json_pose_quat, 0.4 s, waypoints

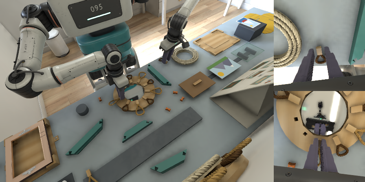R 346 -34 835, 1 -6 -100, 99 17 0, 7. L 213 297 829, -22 -6 -97, 28 -96 -1, 27. Base. Camera 786 -62 1420, -59 15 -79, 39 92 -11
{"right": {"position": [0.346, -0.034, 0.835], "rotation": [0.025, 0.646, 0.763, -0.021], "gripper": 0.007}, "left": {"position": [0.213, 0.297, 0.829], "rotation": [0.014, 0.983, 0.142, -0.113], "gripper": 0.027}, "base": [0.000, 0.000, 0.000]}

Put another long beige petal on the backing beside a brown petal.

{"right": {"position": [0.347, -0.034, 0.829], "rotation": [0.025, 0.646, 0.763, -0.022], "gripper": 0.006}, "left": {"position": [0.212, 0.296, 0.825], "rotation": [0.014, 0.983, 0.143, -0.113]}}
